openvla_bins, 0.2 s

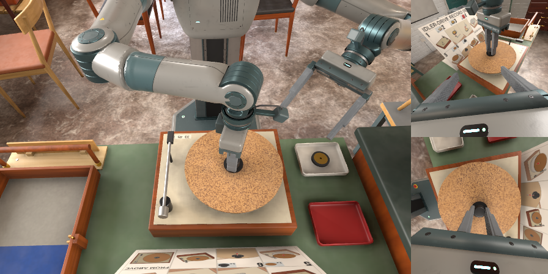R 74 62 690, 4 60 80, -30 77 -56, 30. L 258 -46 669, -59 79 15, -67 -58 46, 128. Base. Camera 1514, -4 -60 -80

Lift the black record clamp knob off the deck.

128 128 128 125 79 61 0 128 128 128 128 128 128 255 128 128 128
